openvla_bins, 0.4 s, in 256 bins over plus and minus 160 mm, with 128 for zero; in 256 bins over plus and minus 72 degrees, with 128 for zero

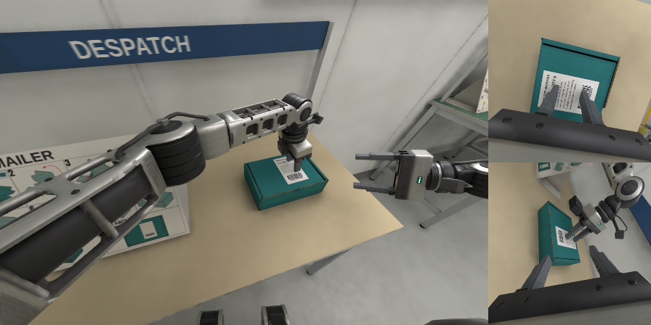R 308 24 433, -84 -5 54, -15 -94 -32, 73. L 165 2 545, 21 62 76, 30 70 -65, 40. Base. Head -3 46. Camera 1311, 0 -70 -72

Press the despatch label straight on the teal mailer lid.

128 128 128 128 128 128 255 128 138 138 128 128 128 152 128 128 128 128 128
